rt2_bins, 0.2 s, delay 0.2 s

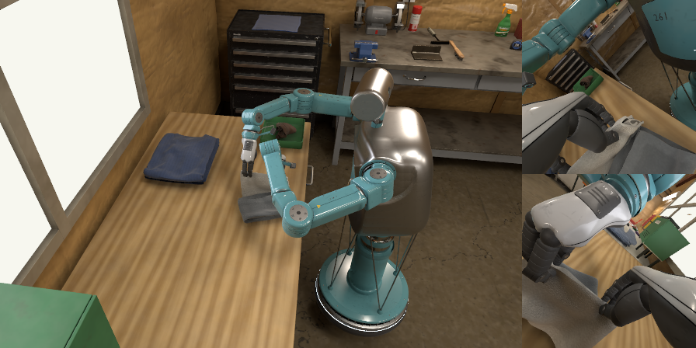R 566 79 958, 0 4 -100, 7 100 4, 0, tips 16 41 123, 21 57 125, 4 55 124. L 448 83 955, 0 5 -100, 6 100 5, 3, tips 15 -41 123, 22 -59 125, 3 -59 125. Base. Camera 299 1286 1979, 14 -76 -64, -98 -19 1

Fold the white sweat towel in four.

0 127 124 132 144 127 128 255 128 128 128 128 128 128 128 127 128 128 123 130 144 128 128 255 128 127 128 128 128 128 128 128 128 128 128 128
